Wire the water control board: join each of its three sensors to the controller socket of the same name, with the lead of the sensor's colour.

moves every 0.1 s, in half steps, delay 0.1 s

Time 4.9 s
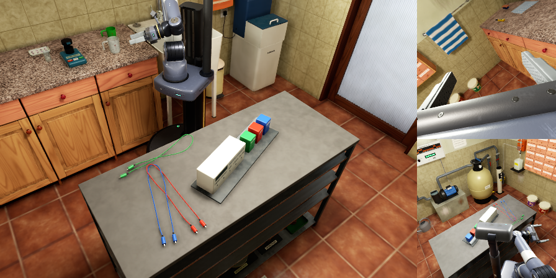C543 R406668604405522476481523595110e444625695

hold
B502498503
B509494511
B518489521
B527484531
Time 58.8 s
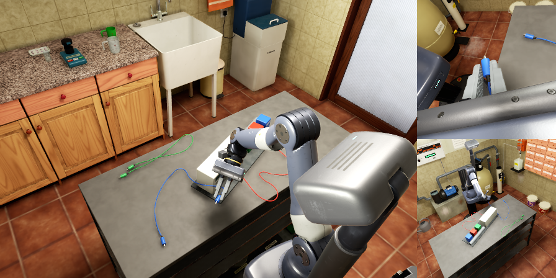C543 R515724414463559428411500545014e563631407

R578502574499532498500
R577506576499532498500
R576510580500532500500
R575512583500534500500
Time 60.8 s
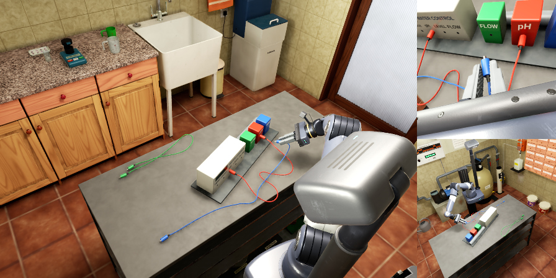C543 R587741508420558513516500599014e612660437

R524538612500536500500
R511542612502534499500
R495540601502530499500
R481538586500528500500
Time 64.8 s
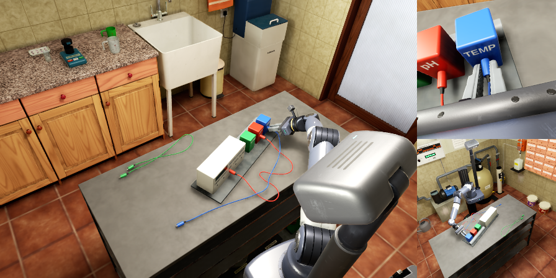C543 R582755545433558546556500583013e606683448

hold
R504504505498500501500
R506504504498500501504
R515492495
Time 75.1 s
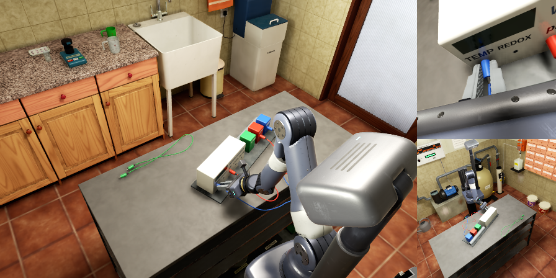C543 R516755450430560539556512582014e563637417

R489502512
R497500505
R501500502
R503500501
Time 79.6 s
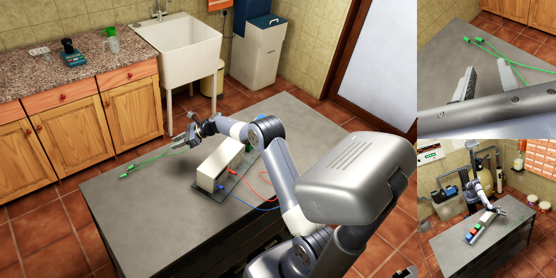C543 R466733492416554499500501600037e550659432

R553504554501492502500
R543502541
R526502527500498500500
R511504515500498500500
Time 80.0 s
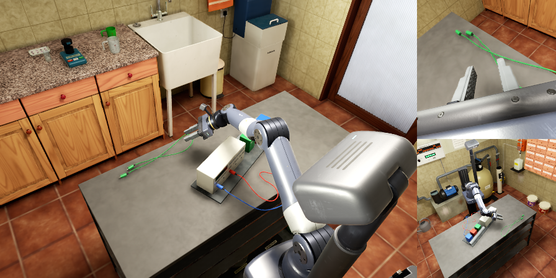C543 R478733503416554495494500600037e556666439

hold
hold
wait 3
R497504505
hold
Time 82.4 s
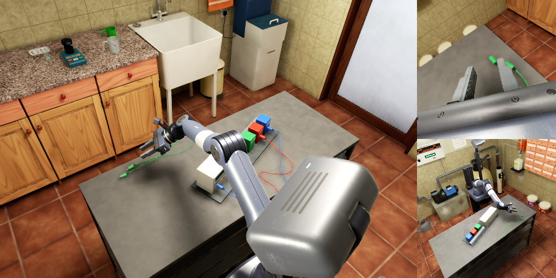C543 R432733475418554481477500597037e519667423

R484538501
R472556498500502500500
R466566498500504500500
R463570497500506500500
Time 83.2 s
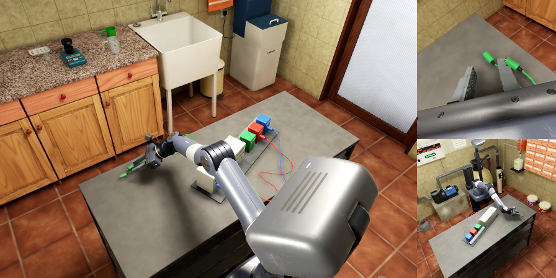C543 R421754472417554484481500598037e512681424

R495510504
hold
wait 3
R484508503500500500497
R468514500500498500500
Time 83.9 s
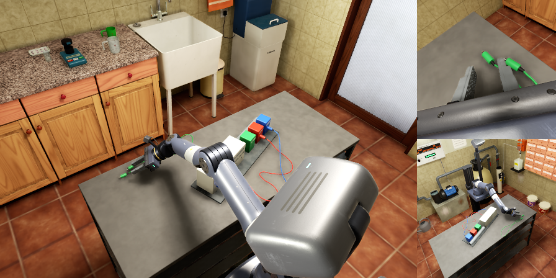C543 R420755472417554485482500598037e511683424

R455524496
R451530497501496502500
R460534498
R473532500
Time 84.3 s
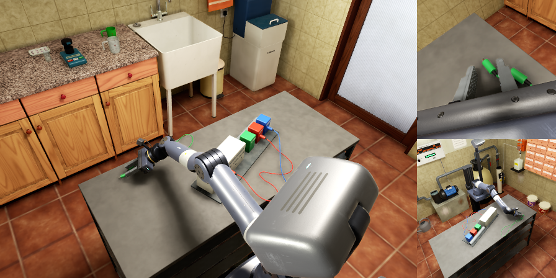C543 R411759471417554483480500598034e506691424

R482528504
R489522506
R496516506
R497512505
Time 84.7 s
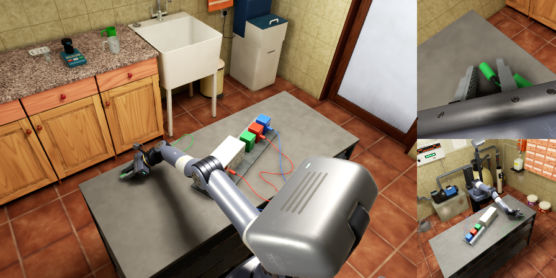C543 R407765470417554483479500598034e504699423

R497510505497500499466
hold
hold
hold
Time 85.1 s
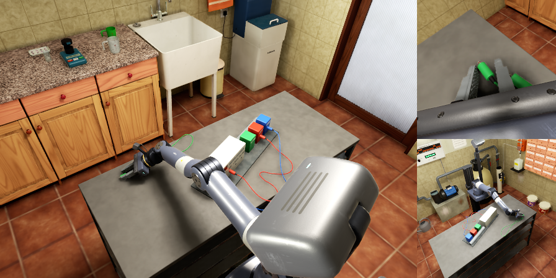C543 R407765471417553483480500598024e504700423

hold
hold
hold
hold
R501492496499500498500
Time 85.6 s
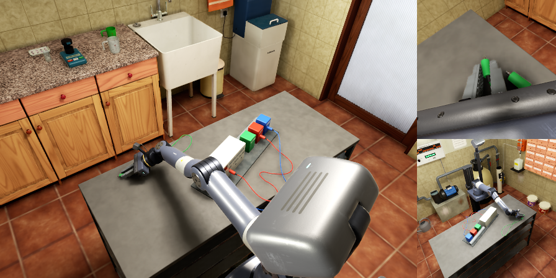C543 R407765471417553483480500598014e504700423

R505470490
R517446480500502500500
R529438467500504500500
R544436454500506500500
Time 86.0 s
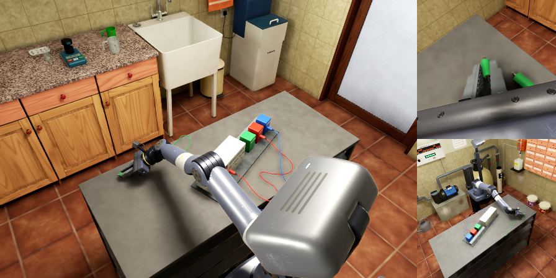C543 R410757466417553484481500598014e506682420

R556442444499506498500
R565450441497508499500
R571454439497508499500
R576460442499506498500
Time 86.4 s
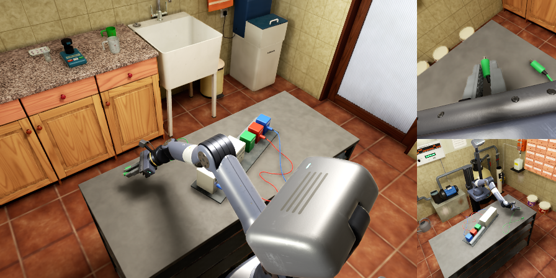C543 R420745455416553489486500599014e511662414

R578466443499506498500
R581470445498506501500
R583472446498506501500
R586476447497506499500
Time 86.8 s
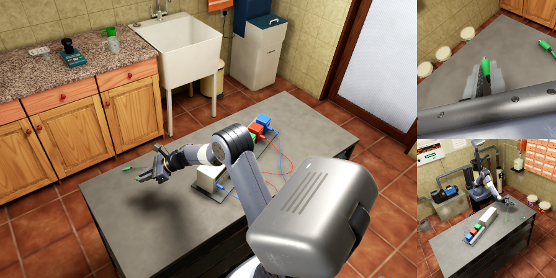C543 R437736442416553494492499600014e522643404

R588478448499506498500
R589480450500506500500
R588484453498508501500
R581486459498506501500
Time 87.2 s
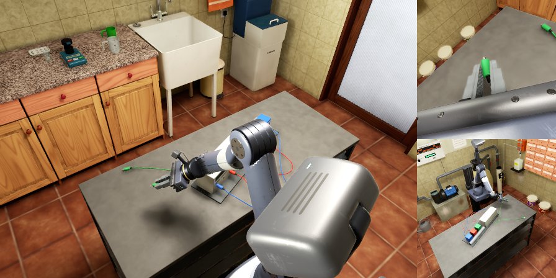C543 R459729428415553499498499600014e536629391

R573488466499504498500
R555494476499504498500
R541496483
R521500493
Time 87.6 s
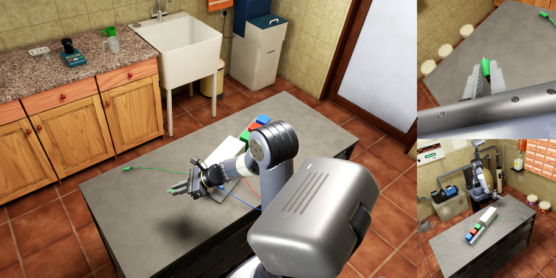C543 R472727421416554502502499600014e543624385

hold
hold
R499502504
hold
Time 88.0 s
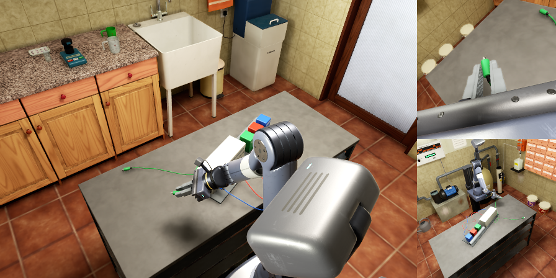C543 R475726420416554502502500600014e544623384

hold
R501502504
R502502506
hold
R501502504
hold
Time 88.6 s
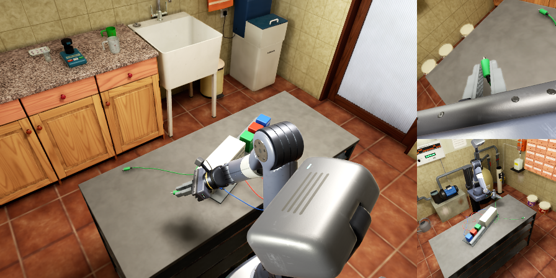C543 R475726420416554502502500600014e544623384

hold
R520502504500502500500
R544502505
R565502506498506501500
R579504510498508501500
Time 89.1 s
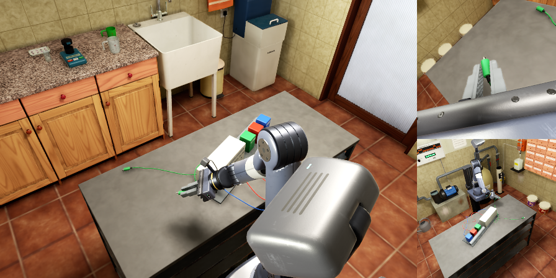C543 R483726420416554504505500600014e548622383

R593506514500510500500
R601506520500512500500
R603506528500512500500
R603508534500510500500
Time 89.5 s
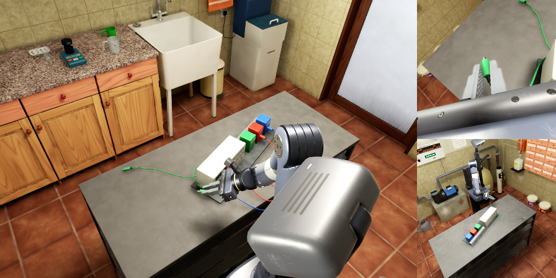C543 R502727423416553510512500599014e555622382

R599510540499510498500
R598512544499512498500
R596514551500512500500
R596514557500512500500
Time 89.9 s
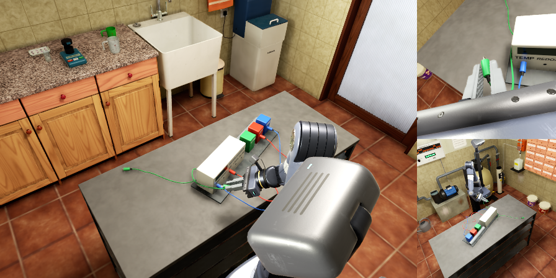C543 R524728431417553517520500598014e565623386

R592514565499512498500
R589516568499512498500
R584518572500512500500
R583518574500512500500
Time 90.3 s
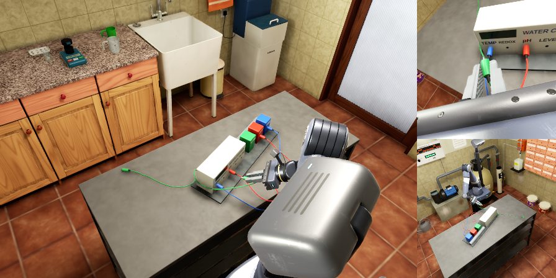C543 R544731444419553524528500596014e575627393

R578520578500512500500
R575522583500512500500
R570524587500512500500
R567524590500512500500
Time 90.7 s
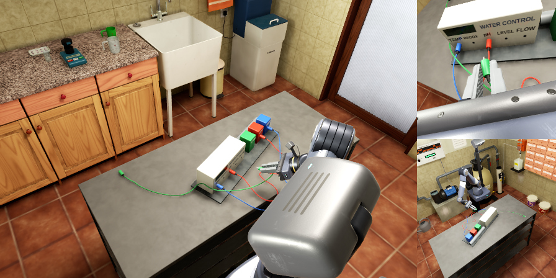C543 R561735460421553531536500593014e585635401

R561526592500514500500
R555530594500514500500
R545534599500512500500
R531540602502512499500
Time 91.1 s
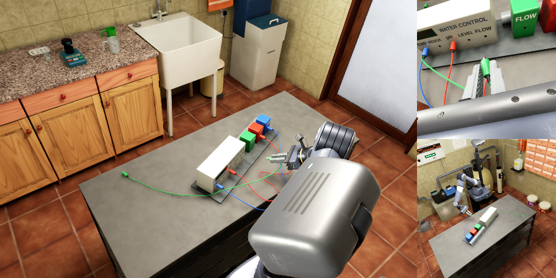C543 R573740480424553537545501589014e592646411

R505546601502512499500
R485548595500512500500
R466546583500512500500
R458540566500512500500
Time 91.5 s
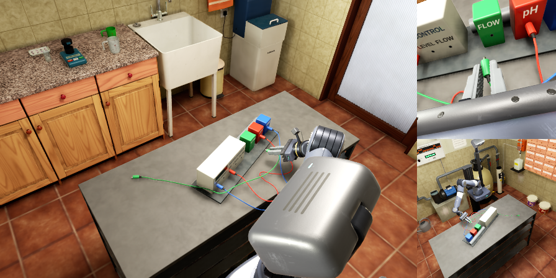C543 R573749500427553543552501586014e593659422

R458530547500508500500
R467522534500506500500
R483514518
R494508508
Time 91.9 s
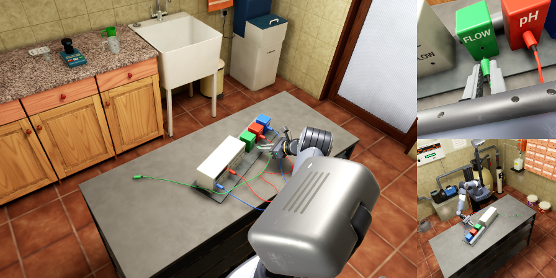C543 R565754509430553548556501583014e588665427

hold
hold
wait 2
R492502509
R485502513
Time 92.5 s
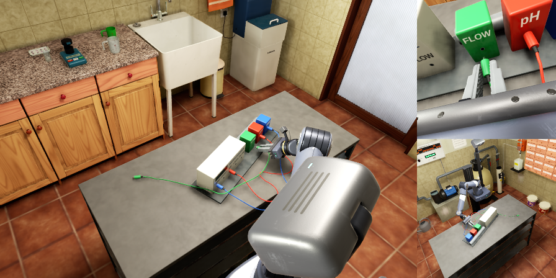C543 R565755509430553548557501582014e587666428

R485502513
R489504512
R493504511
R495504510
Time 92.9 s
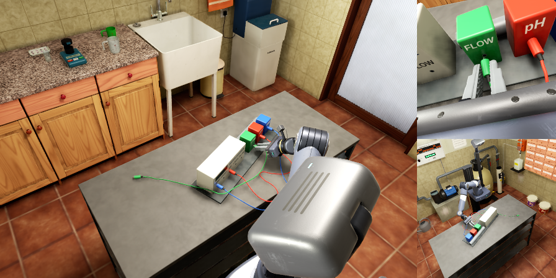C543 R562755511430553548557501582014e585666429

R493502511
R489504512
R484504516
R480504517
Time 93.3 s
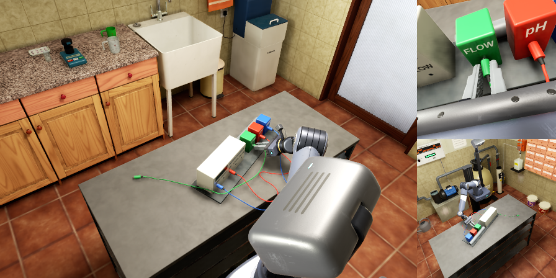C543 R560754512430553548557501582014e585666429

R479504519502500499500
R480504517
hold
hold
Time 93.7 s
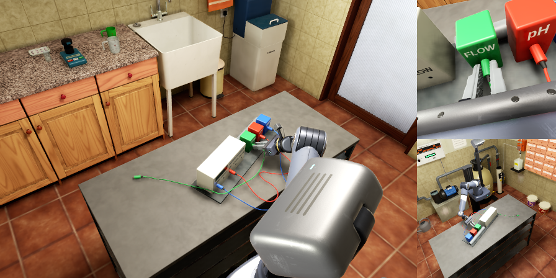C543 R559754512431554548557500582014e583666429

R493504511
R501504504
R504504501
R506504500
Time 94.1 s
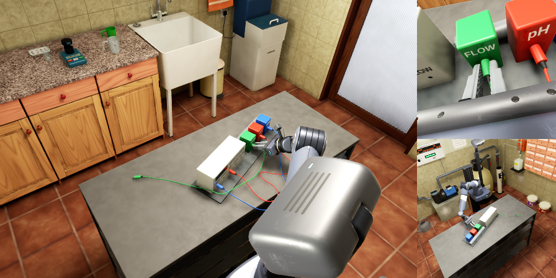C543 R559754512431554548557500582014e584666429

hold
hold
R504504501498498501513
hold
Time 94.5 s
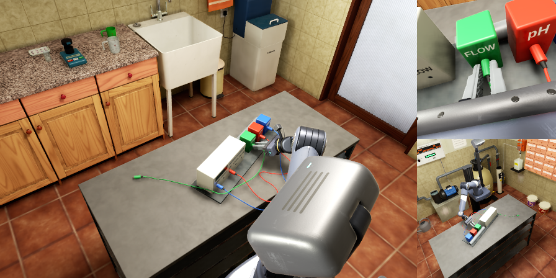C543 R559754512430553548557500582014e584666429

hold
hold
R503492501
R508474498
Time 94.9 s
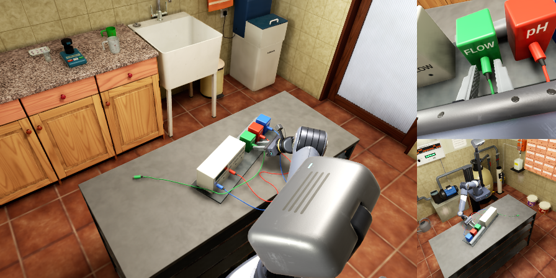C543 R560754512430553548556500583027e584666429

R514454491500496500500
R516436484500492500500
R514424472500490500500
R505420456500490500500
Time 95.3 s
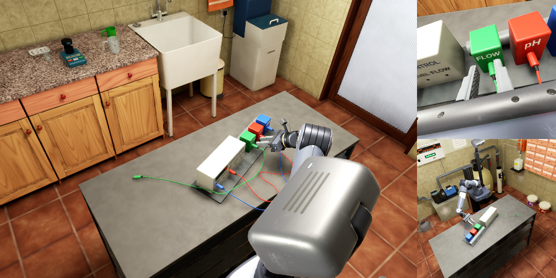C543 R563742508428553545553500585027e585660425

R489430439500488500500
R469458422498488501500
R453484414497488499500
R444498411499488498500
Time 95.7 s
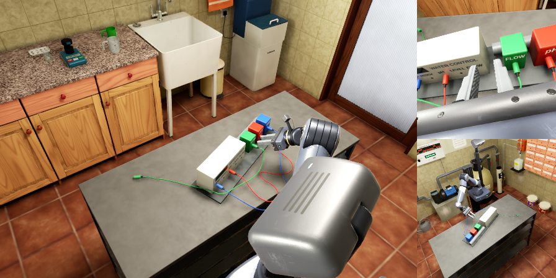C543 R559729493425553539546500589027e583646415

R440502410500488500500
R440504410498488501500
R440504412498486501500
R438504413498486501500
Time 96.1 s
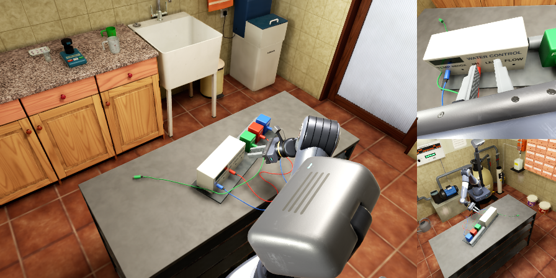C543 R546729472422554533539500592027e577636405

R438504411500488500500
R438504413500488500500
R438504413498488501500
R439504415497486499500
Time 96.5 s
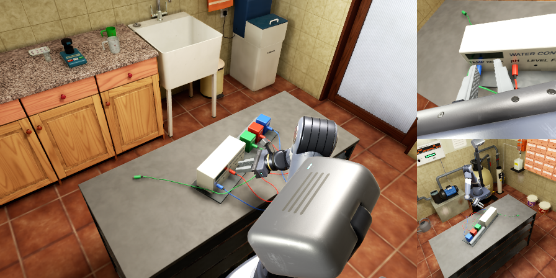C543 R532729452420554526530500595027e571629397

R434502418499486498500
R426502427500488500500
R415504443498488501500
R404504468498488501500
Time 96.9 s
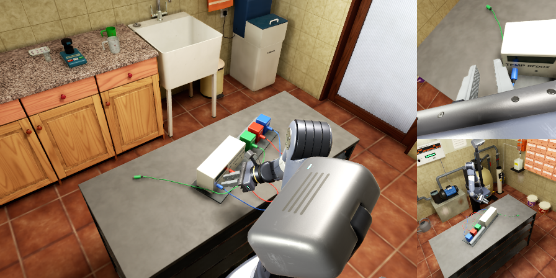C543 R516729435418554518522500598027e563624389

R399502495500488500500
R400502522500488500500
R402502542498488501500
R406502555498490501500
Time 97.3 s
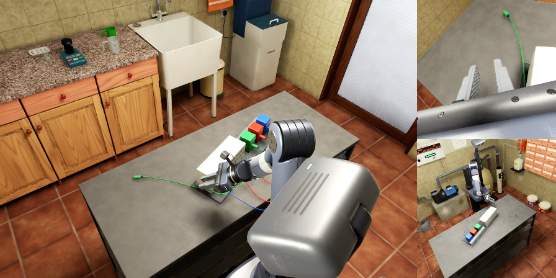C543 R494729434417555510512500599027e553625389

R410502565501490502500
R413502568501488502500
R414502572500488500500
R416502573500490500500
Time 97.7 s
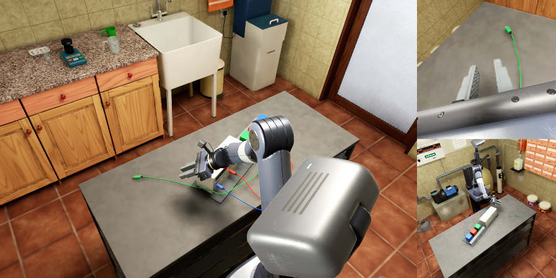C543 R474729447416555503503500600027e543631399

R416502573500490500500
R417502575500490500500
R419510574501488502500
R419524568501488502500
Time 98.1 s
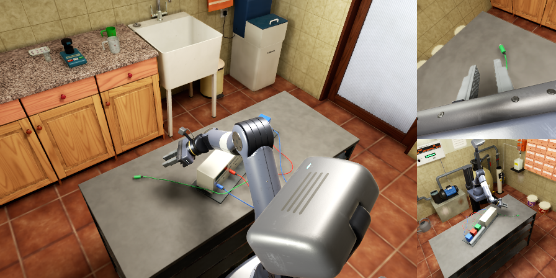C543 R456729461417555495495500600027e534641409

R426546557500490500500
R435572540500490500500
R451586524501490502500
R464586514501492502500
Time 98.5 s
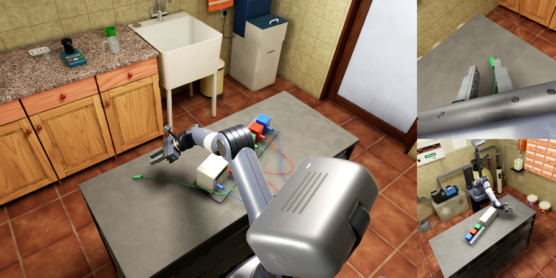C543 R441741470418555488486500599027e524658420

R475574508500494500500
R484558503500494500500
R490538503
R495518504
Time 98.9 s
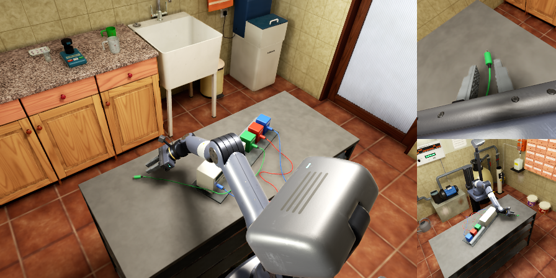C543 R436755471418555484481500598027e519672425

hold
hold
hold
R486508502
R472514498500502500500
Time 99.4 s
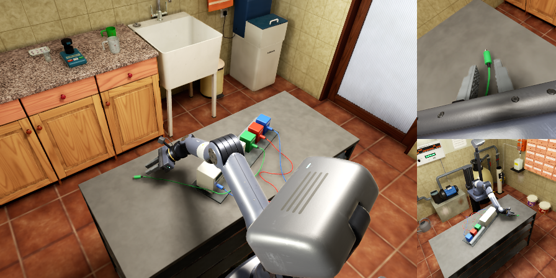C543 R435756471418555484481500598027e518674425

R461524496500504500500
R456530495500504500500
R463534497
R477532499500502500500
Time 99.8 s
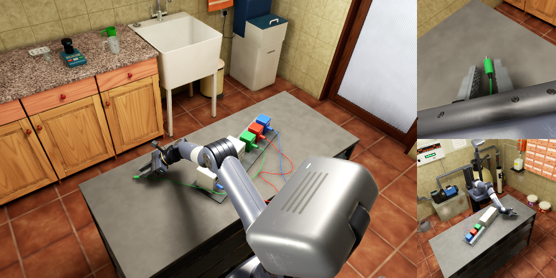C543 R427760469418555486483500599027e514678424

R486526502
R492520502
R497518503
R499512504
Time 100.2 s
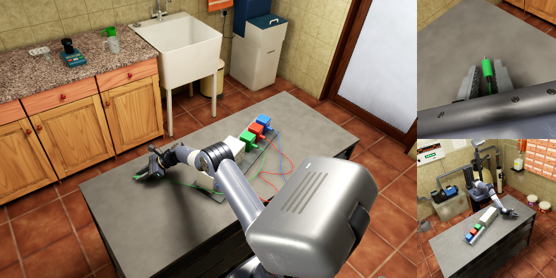C543 R424765468418555486483500599026e511682424

R499512504
hold
R499512504499500498474
hold
hold
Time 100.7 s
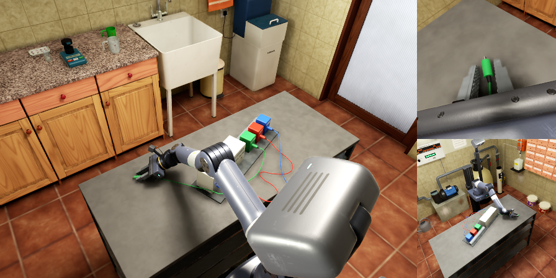C543 R424765469417555487483499599025e511683425

hold
hold
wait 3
R499490503
R499468503497502499500
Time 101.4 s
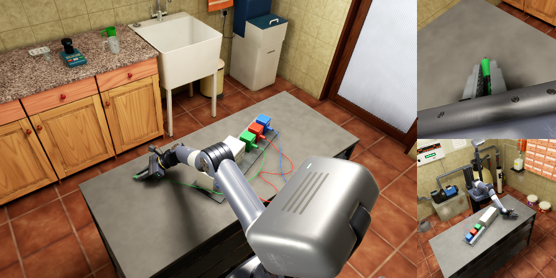C543 R424765469417555487483499599014e511683425

R501436504500504500500
R503420503500508500500
R507406502500510500500
R512400498500510500500
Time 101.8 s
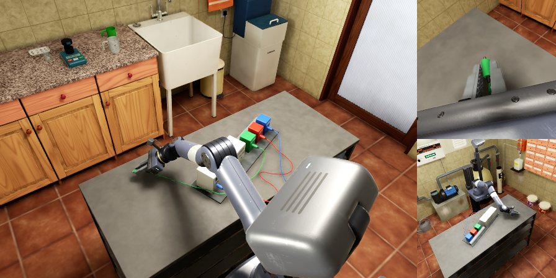C543 R425753468417555489487500599014e513672421

R522400495500510500500
R532406490498510501500
R554428478498510501500
R575454465500510500500
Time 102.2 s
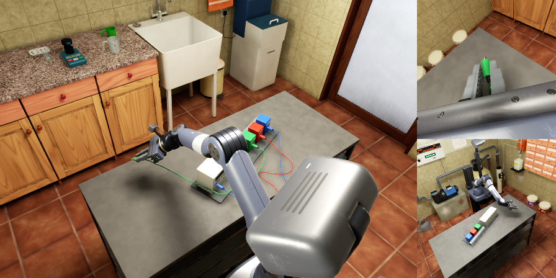C543 R431728466417555497496500600014e522650411

R590480459500510500500
R595496455499512498500
R595504455497510499500
R595506455500510500500
